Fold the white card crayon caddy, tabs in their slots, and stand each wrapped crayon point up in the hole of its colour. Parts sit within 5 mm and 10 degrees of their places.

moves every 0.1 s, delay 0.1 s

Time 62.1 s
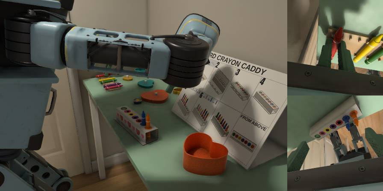C525 R516582444453588495511500401110e520537372 L437621591462591482542500409013e395551563

L513461478
L520464470500501499500
L525470465499502496500
L529476462498505492500
L530481461498507487500
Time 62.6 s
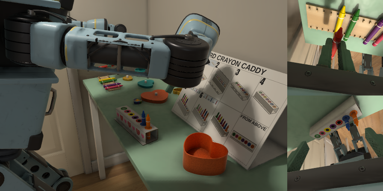C525 R516582444453588495511500401110e520537372 L447603576466592483540498408013e392544566

L531485460498508484500
L531487458498508483500e498498501
L530489457497508483500e500499500
L529490456497508484500e501502499
L528493454498509484500
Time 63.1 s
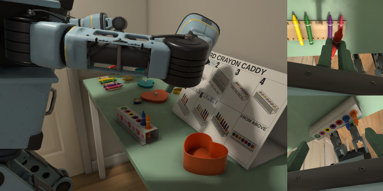C525 R516581444453588495511500401110e520537372 L464595554492598483522485404013e391543566

L526494453498509483500
L525494453498508483500
L523495452498508484500
L521496451498508484500
L519496450498508483500e507509496
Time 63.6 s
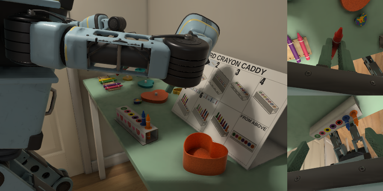C525 R516582444453588495511500401110e520537372 L477592528519596479501479402013e394548564

Re500497500 L517497449498508483500e507509495
L515497449498509483500
L513498449498509484500
L511500448498508484500
L510500448498508483500
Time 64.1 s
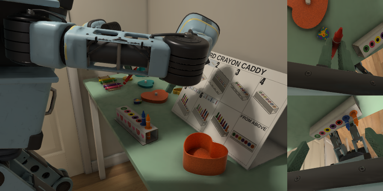C525 R516582444453588495511500401110e520537372 L486591500543585471479479405013e399554560

L509501447498509483500
L508501447498509484500
L507501447498508484500e513523482
L505502448498508483500
L505503448498508483500
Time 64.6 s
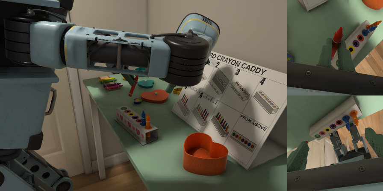C525 R516582444453588495511500401110e521537372 L490591471562568460458485410013e406566551

L505505448498509484500
L505508449498508484500
L506510458498506486500
L507511469499505490500
L507510479500504493500
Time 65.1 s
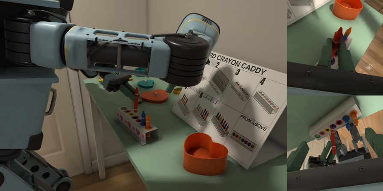C525 R516581443453588495511500401110e521537372 L493595445571547448443497418013e409582536

L505508486500503495500e503506491
L503505492e502503495
L501502496499500499500e501502497
L500501498e500501498
L500501499
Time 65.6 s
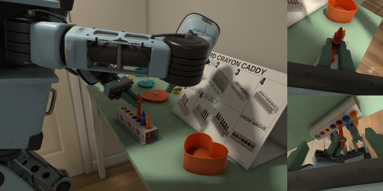C525 R516582444453588495511500401110e521537372 L495598439573542446440500420013e411585531

hold
hold
L500503501
L500506502
L500507501
L500506500
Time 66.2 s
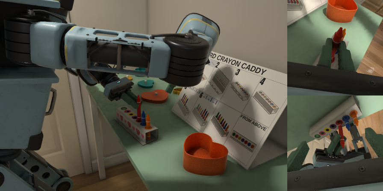C525 R516582444453588495511500401110e521537372 L495599439573542446440500420013e410586531

L500505500
L500504500
L500503500
hold
hold
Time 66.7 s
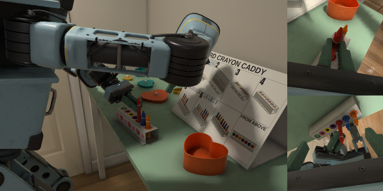C525 R516582444453588495511500401110e521537372 L495602439573542446440500420013e409587530

hold
L500507500
L500514500
L500518500
L500518500
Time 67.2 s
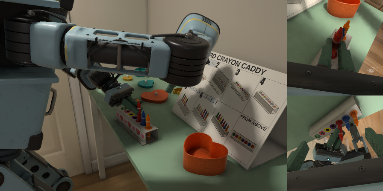C525 R516582444453588495511500401110e521537372 L495606439572542446440500420013e408588530

L500514501
L500509500
L500504500
L500502500500500500515
L500501500500500500509
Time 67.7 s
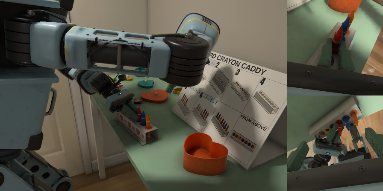C525 R516581444453588495511500401110e521537372 L495611439573542446440500420013e406590528

hold
hold
L498499501
L490494507
L482488516500500501500
L482482525501497507500
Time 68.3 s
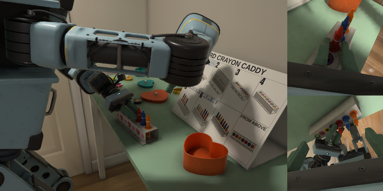C525 R516582443453588495511500401110e521537372 L493610440572542446440500420022e404590530

L487478531502493513500
L490480536502491517500e506474526
L490483538502491518500
L489486540502492517500
L488489541502492517500
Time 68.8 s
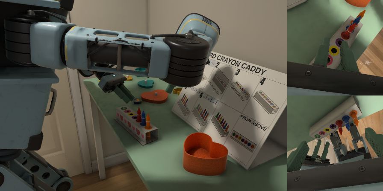C525 R516582444453588495511500401110e521537372 L486600457567559455451489413022e403579543

L488491542502491518500
L488492543502491518500
L487494543502491517500
L487495543502491517500e492474518
L487497544502491518500
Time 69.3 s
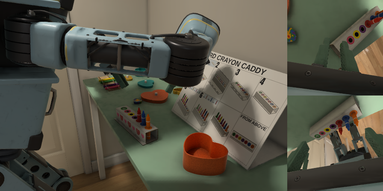C525 R516582444453588495511500401110e521537372 L479595480551580467471480406022e400566554

L487498544502491518500
L487500543501492517500
L486501543502492517500
L486503543502491517500
L486504542502491517500
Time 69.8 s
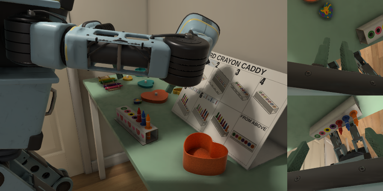C525 R516582444453588495511500401110e521537372 L471595504527593477494477403022e395555561

L486506542502491518500
L486507542502491518500
L486509542502492517500e498491503
L486512541502492517500e500492502
L487514540502491517500
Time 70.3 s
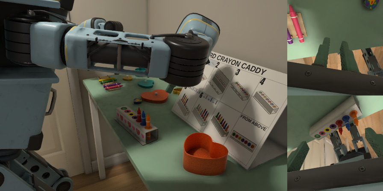C525 R516581444453588495511500401110e521537372 L464598527499598482517482403022e392550564

L487517538502491517500
L488520536502492516500
L488523533502492516500
L490527526502493514500
L493527519502495510500
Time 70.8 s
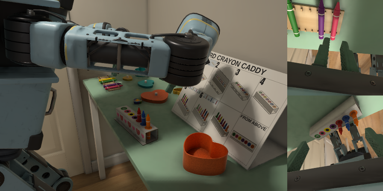C525 R516582444453588495511500401110e521537372 L457608547472594482537493407022e396551563

L496521513502497506500
L497513508501499503500
L499506503
L500502501501500501500
hold
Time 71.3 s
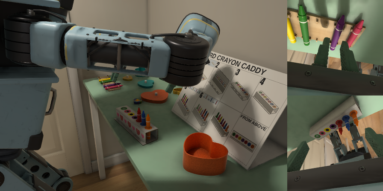C525 R516581444453588495511500401110e521537372 L454618554462591482542499409022e399554560

hold
L501506499
L502513499
L502515499
L501512500
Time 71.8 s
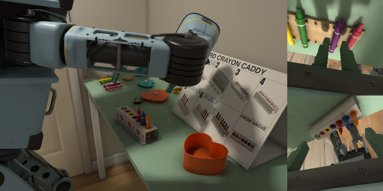C525 R516581444453588495511500401110e521537372 L455621554461590483542500409022e401555559

L500508500
L500505500
hold
hold
L500501500500500499488
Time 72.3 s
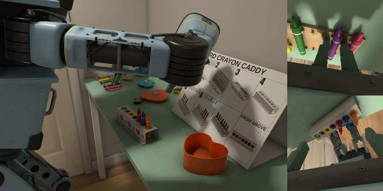C525 R516581444453588495511500401110e521537372 L455624554461591483542500409022e401557558

hold
hold
hold
L500499500
L500489500500500500496
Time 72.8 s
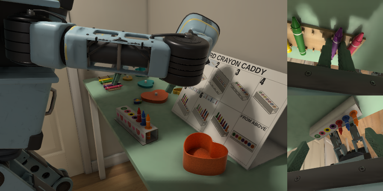C525 R516582444453588495511500401110e521537372 L455624554462591483542500409013e401557558

L500477499500500499500e496488507
L503468492499503493500
L505465484498507487500
L508466477498509484500
L509471472498508484500
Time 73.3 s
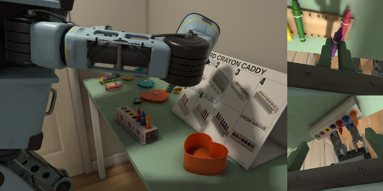C525 R516581444453588495511500401110e521537372 L457610549474595484535494406013e396551562

L510476467497508484500
L511479464497509484500
L511482462498508484500
L511484461498508484500e496499501
L512487460498509483500e498500500
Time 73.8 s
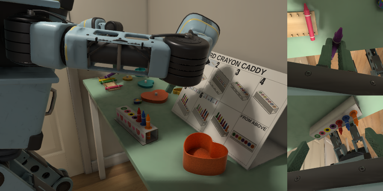C525 R516582444453588495511500401110e521537372 L463598530501598482516482403013e389550565

L512489459498509483500
L512491458498508484500
L512492458498508484500
L513493458498509483500
L513494458498509483500
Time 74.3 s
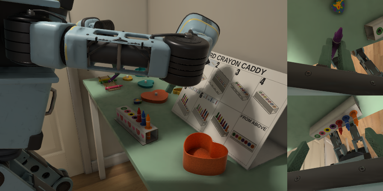C525 R516582444453588495511500401110e521537372 L469592507528593477493478403013e391552563

L512496457497508483500
L512497457497508483500
L512498457498509483500e513516489
L513499457499509483500e514517488
L513500458498508483500
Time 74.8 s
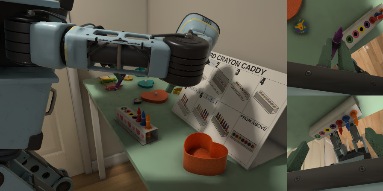C525 R516582444453588495512500401110e521537372 L476590484551580467471480406013e396561558

L513500458498508484500
L513503458498509484500
L514504458498509483500
L515506459498508483500
L515508462498508484500
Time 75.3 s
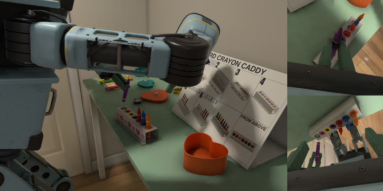C525 R516582444453588495511500401110e521537372 L483591460566560455451489414013e403574548

L514511469498507486500e503518481
L512513478499505489500e502513485
L510511485499503492500
L507508490499502495500
L504504494500502497500
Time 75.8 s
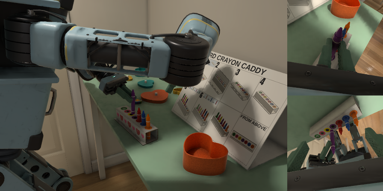C525 R516582444453588495511500401110e521537372 L490597446572544447441499419013e405583538

L502503497
hold
hold
L500500500
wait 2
L501503500
L501505500
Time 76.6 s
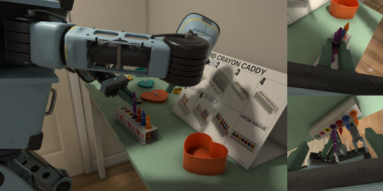C525 R516582444453588495511500401110e521537372 L491598445572543446440500420013e405584537

L500506500
L500506500
L500505500
L500504500
hold
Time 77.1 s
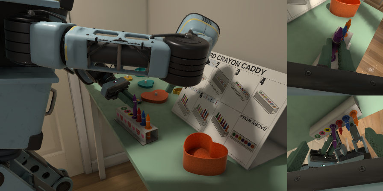C525 R516582444453588495511500401110e521537372 L491601445572543446440500420013e404585536

L500501500
hold
hold
L500507500
L500515500
L500519500
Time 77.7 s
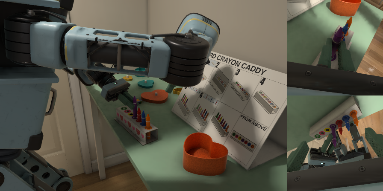C525 R516581444453588495511500401110e521537372 L491604445572543446440500420013e404586536

L500517500
L500513500
L500509500
L500505500
L500502500500500499515
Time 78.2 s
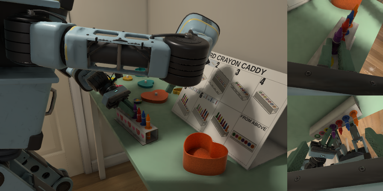C525 R516582444453588495511500401110e521537372 L491611445572543446440500420013e401588534

L500500500500500499509
hold
hold
L498499502
L490495508
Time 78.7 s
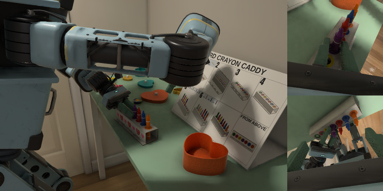C525 R516582444453588495511500401110e521537372 L491611445573542446440500420022e400589534

L482489516500499502500
L484482528500496508500
L491478539501493514500e501470531
L496480545502492517500e505463533
L499484548502491517500e504462530
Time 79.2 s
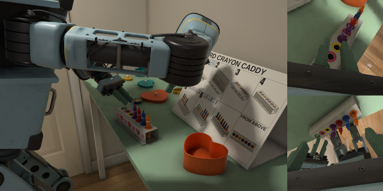C525 R516581444453588495511500401110e521537372 L484603460570552451446493416022e396582544

L500487550502491517500e501463526
L500489551502491518500
L501491552502491518500
L500493551501492517500
L499494552502492517500
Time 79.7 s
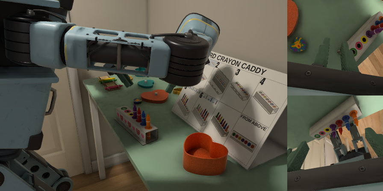C525 R516582444453588495511500401110e521537372 L484597487556575464466482408022e397562557

L497495552502491517500
L496496552502491517500
L494498552502491517500
L491499551502491517500e498481507
L489500551502491517500
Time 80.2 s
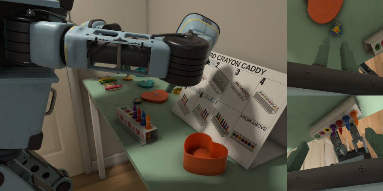C525 R516582444453588495511500401110e521537372 L482594515535590474488477403022e394551563

L485501550502492517500
L482503549502492517500
L479505548502491517500
L476506547502491518500
L472508544502491517500e497492502
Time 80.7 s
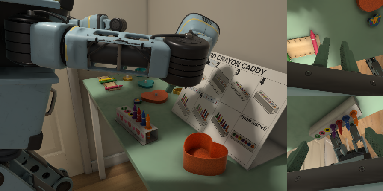C525 R516581444453588495511500401110e521537372 L472596542508598481511480403022e392544566

L470511542502491517500
L468514540502491517500
L466517537502492517500
L466521534502492517500
L469525531502492517500
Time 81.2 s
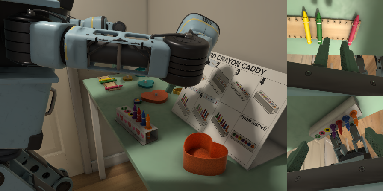C525 R516582444453588495511500401110e521537372 L455603564480596483532490406022e390542566

L476528525502493514500
L483528520502495510500
L489522513501497506500
L494514508501498503500
Le503499500
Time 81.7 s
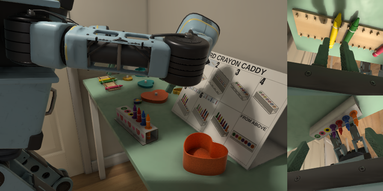C525 R516582444453588495511500401110e521537372 L445616576462591481543499410022e393547564

L500502501
hold
hold
L500507500500501500500
L500514499
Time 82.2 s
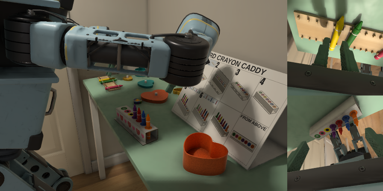C525 R516581444453588495511500401110e521537372 L444618576462591482543500410022e394547564

L501516499
L500512500
L500508500
L500505500
hold
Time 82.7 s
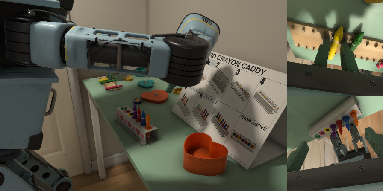C525 R516581444453588495511500401110e521537372 L444624576462591482542500409022e396550563

hold
L500501500500500500488
hold
hold
hold
L500499500
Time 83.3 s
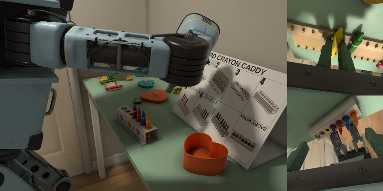C525 R516582444453588495511500401110e521537372 L444624576462591482542500409013e396550563

L500490500500500500496
L501477498
L505464489
L511457479500501499500
L517461471499503496500e498484504
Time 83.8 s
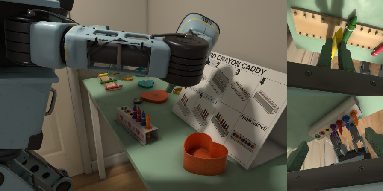C525 R516581444453588495511500401110e521537372 L446613573462591483542500409013e394547564

L520469468498504492500
L522477466498506488500
L523482465498508484500
L523485463498509483500
L523487462498509483500
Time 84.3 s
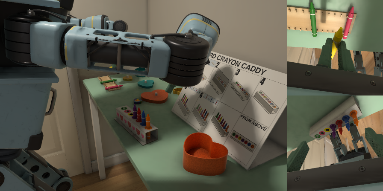C525 R516582444453588495511500401110e521537372 L458598555480597484530490405013e392542566

L523490461497509483500e497500501
L522491460497508483500e499501500
L520492459498508483500e498503500
L519493458498509482500
L517496457498509483500
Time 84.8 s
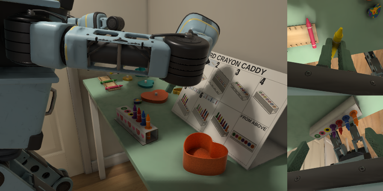C525 R516582444453588495512500401110e521537372 L469593533509598481509481402013e391542566

L515495457498509483500
L514496456498509483500
L513497456498509482500
L511498456497509483500
L510499456497509483500e505512495
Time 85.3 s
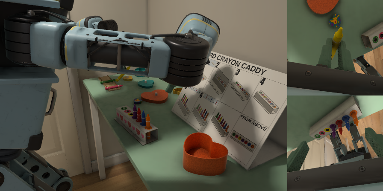C525 R516581444453588495511500401110e521537372 L477591509536590474486478404013e392548564

L509500455498509483500
L507500454498508483500
L506500454498508482500
L505502454498509482500
L505503454498509483500
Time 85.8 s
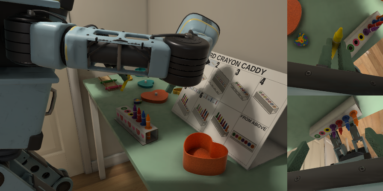C525 R516581444453588495511500401110e521537372 L481591484558573463463483409013e396558560

L505504455498509483500
L505505456498509483500
L505507457498508483500e504529478
L506509464498507486500
L507511473499506489500
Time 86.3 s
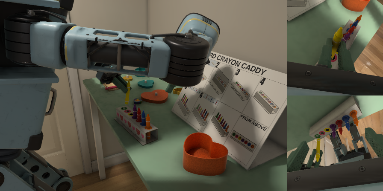C525 R516581444453588495511500401110e521537372 L484594459570551450445494417013e400573550

L506510482499504492500
L504507488499502495500
L503504493500501497500
L502503496500501498500
hold
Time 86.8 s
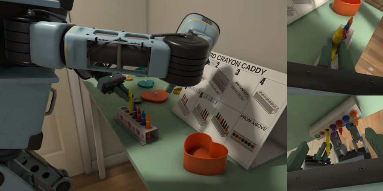C525 R516581444453588495511500401110e521537372 L486598452573543446440500420013e400581543

hold
hold
L500503501
L500506501
L500507501
L500505501
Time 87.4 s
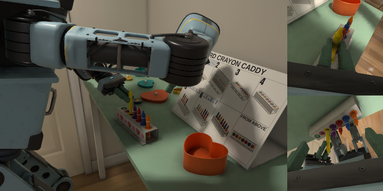C525 R516582444453588495511500401110e521537372 L487599451572542445440500420013e399582542

L500505500
L500504500
L500502500
L500501500
hold
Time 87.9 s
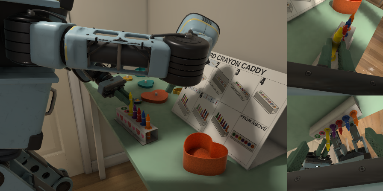C525 R516582444453588495511500401110e521537372 L487601452572542445440500420013e399582542

hold
L500507500
L500515500
L500518500
L500517500
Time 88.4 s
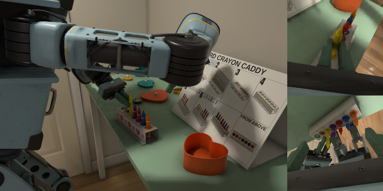C525 R516582444453588495511500401110e521537372 L487605452572542445440500420013e398584541

L500513500
L500509500
L500505500
L500502500500500500514
L500501500500500500509
